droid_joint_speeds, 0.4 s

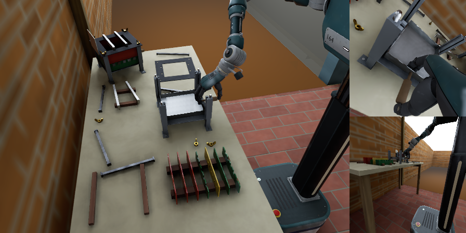R joints 81 59 -124 119 18 -53 96, 452 -195 878, -2 -2 -100, 100 1 -2, 78, tips 15 2 124, 24 96 126, 7 95 125, -11 43 56, -22 42 51. Torso joints 801. Base. Camera 738 644 1594, -10 -72 -68, -98 18 -4

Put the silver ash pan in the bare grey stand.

[0.00, 0.00, 0.00, 0.00, 0.00, 0.00, 0.00, 0.03, 0.000, -0.019, 0.000, 0.000, 0.010, 0.000, -0.002, 0.028, -0.002, 0.001, -0.005, 0.016, 0.001, -0.004, 0.014, 0.000, 0.000, 0.000, 0.000]
